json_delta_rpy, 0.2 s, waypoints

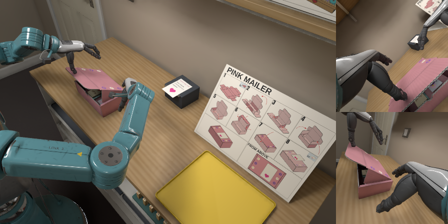R 555 -112 937, -18 48 -86, 72 66 22, 96, tips 15 -12 123, 21 106 124, 4 107 125. L 525 85 1013, 30 -6 -95, -93 19 -31, 96, tips 15 11 122, 21 -104 125, 4 -106 125. Base. Camera 157 -797 1630, 48 51 -71, 73 -69 0

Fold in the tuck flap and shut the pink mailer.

{"right": {"position": {"x": 18.4, "y": 3.8, "z": -0.4}, "rotation": {"roll": 6.0, "pitch": 10.0, "yaw": -5.0}, "thumb": {"thumb_x": 0.0, "thumb_y": -0.1, "thumb_z": 0.0}, "index": {"index_x": 0.0, "index_y": -0.6, "index_z": 0.5}, "middle": {"middle_x": 0.0, "middle_y": -0.3, "middle_z": -0.2}}, "left": {"position": {"x": 0.0, "y": 0.4, "z": -0.4}, "thumb": {"thumb_x": 0.1, "thumb_y": -0.6, "thumb_z": 0.2}, "index": {"index_x": 0.1, "index_y": -1.7, "index_z": -0.6}, "middle": {"middle_x": -0.2, "middle_y": -0.3, "middle_z": -0.1}}, "base": {"forward": 0.0, "left": -0.1, "turn_left": 0.0}}
